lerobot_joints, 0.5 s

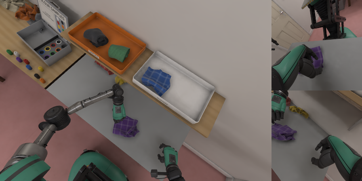R joints 105 78 -109 129 62 -39 45, 464 -178 133, 3 21 -98, 93 35 10, 16, tips 15 25 124, 15 68 125, 6 43 74, -10 40 66, -21 39 60. L joints 61 29 -51 70 91 -105 -104, 483 142 41, -2 -3 -100, 75 66 -3, 17, tips 15 -24 124, 15 -69 125, 6 -43 74, -10 -40 66, -22 -39 60. Torso joints 221. Base. Camera 322 3 978, 38 15 -91, 58 -81 11
{"right_j1.pos": 104.6, "right_j2.pos": 77.8, "right_j3.pos": -108.8, "right_j4.pos": 128.5, "right_j5.pos": 62.2, "right_j6.pos": -38.6, "right_j7.pos": 45.2, "right_grip.pos": 16, "right_thumb_x.pos": 14.7, "right_thumb_y.pos": 25.2, "right_thumb_z.pos": 124.0, "right_index_x.pos": 15.3, "right_index_y.pos": 68.2, "right_index_z.pos": 125.3, "right_middle_x.pos": 6.2, "right_middle_y.pos": 43.5, "right_middle_z.pos": 74.3, "right_ring_x.pos": -9.7, "right_ring_y.pos": 40.1, "right_ring_z.pos": 66.3, "right_little_x.pos": -21.4, "right_little_y.pos": 39.1, "right_little_z.pos": 59.8, "left_j1.pos": 61.0, "left_j2.pos": 28.9, "left_j3.pos": -51.4, "left_j4.pos": 70.1, "left_j5.pos": 91.4, "left_j6.pos": -105.2, "left_j7.pos": -103.6, "left_grip.pos": 18, "left_thumb_x.pos": 14.9, "left_thumb_y.pos": -24.2, "left_thumb_z.pos": 124.0, "left_index_x.pos": 15.0, "left_index_y.pos": -69.2, "left_index_z.pos": 125.2, "left_middle_x.pos": 6.4, "left_middle_y.pos": -43.4, "left_middle_z.pos": 73.9, "left_ring_x.pos": -9.7, "left_ring_y.pos": -39.9, "left_ring_z.pos": 66.2, "left_little_x.pos": -21.5, "left_little_y.pos": -38.8, "left_little_z.pos": 59.8, "t1.pos": 220.9, "forward.pos": 0.0, "left.pos": 0.0, "turn_left.pos": 0.0}

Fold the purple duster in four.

{"right_j1.pos": 104.6, "right_j2.pos": 77.8, "right_j3.pos": -108.8, "right_j4.pos": 128.5, "right_j5.pos": 62.2, "right_j6.pos": -38.6, "right_j7.pos": 45.2, "right_grip.pos": 16, "right_thumb_x.pos": 14.7, "right_thumb_y.pos": 25.1, "right_thumb_z.pos": 124.0, "right_index_x.pos": 14.3, "right_index_y.pos": 68.5, "right_index_z.pos": 125.2, "right_middle_x.pos": 6.1, "right_middle_y.pos": 43.4, "right_middle_z.pos": 74.3, "right_ring_x.pos": -9.8, "right_ring_y.pos": 39.7, "right_ring_z.pos": 66.0, "right_little_x.pos": -21.5, "right_little_y.pos": 39.3, "right_little_z.pos": 59.7, "left_j1.pos": 62.3, "left_j2.pos": 26.4, "left_j3.pos": -53.1, "left_j4.pos": 65.4, "left_j5.pos": 89.7, "left_j6.pos": -106.1, "left_j7.pos": -108.8, "left_grip.pos": 18, "left_thumb_x.pos": 14.9, "left_thumb_y.pos": -24.2, "left_thumb_z.pos": 124.0, "left_index_x.pos": 14.5, "left_index_y.pos": -69.2, "left_index_z.pos": 125.2, "left_middle_x.pos": 6.4, "left_middle_y.pos": -43.3, "left_middle_z.pos": 74.0, "left_ring_x.pos": -9.8, "left_ring_y.pos": -39.9, "left_ring_z.pos": 66.2, "left_little_x.pos": -20.7, "left_little_y.pos": -38.9, "left_little_z.pos": 59.2, "t1.pos": 220.9, "forward.pos": 0.0, "left.pos": 0.0, "turn_left.pos": 0.0}
